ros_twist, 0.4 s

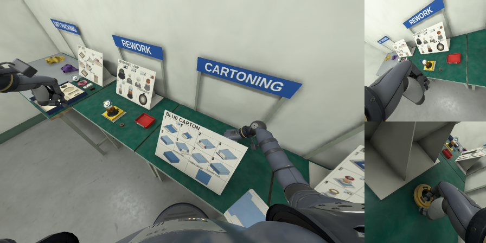R 476 -322 28, 0 0 -100, 34 94 0, 7, tips 15 32 124, 16 63 125, 6 44 67, -9 41 58, -21 40 53. L 485 372 424, 0 0 -100, -100 0 0, 0, tips 21 -44 80, 17 -48 125, 6 -43 75, -10 -40 66, -22 -39 60. Base. Head -6 50. Camera 127 -8 712, 64 -7 -77, -10 -99 0

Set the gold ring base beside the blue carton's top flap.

right_twist: {linear: {x: 0.000, y: 0.000, z: 0.171}, angular: {x: 0.00, y: 0.00, z: 0.00}}
right_gripper: {position: 0.000}
right_thumb: {thumb_x: 0.000, thumb_y: 0.000, thumb_z: 0.000}
right_index: {index_x: 0.000, index_y: 0.000, index_z: 0.000}
right_middle: {middle_x: 0.000, middle_y: 0.003, middle_z: -0.005}
right_ring: {ring_x: -0.001, ring_y: 0.001, ring_z: -0.003}
right_little: {little_x: 0.000, little_y: 0.001, little_z: -0.003}
left_twist: {linear: {x: 0.000, y: 0.000, z: 0.000}, angular: {x: 0.00, y: 0.00, z: 0.00}}
left_gripper: {position: 0.000}
left_thumb: {thumb_x: 0.000, thumb_y: 0.000, thumb_z: 0.000}
left_index: {index_x: 0.000, index_y: 0.000, index_z: 0.000}
left_middle: {middle_x: 0.000, middle_y: 0.000, middle_z: 0.000}
left_ring: {ring_x: 0.000, ring_y: 0.000, ring_z: 0.000}
left_little: {little_x: 0.000, little_y: 0.000, little_z: 0.000}
cmd_vel: {linear: {x: 0.000, y: 0.000}, angular: {z: 0.000}}
head: {pan: 0.00, tilt: 0.00}
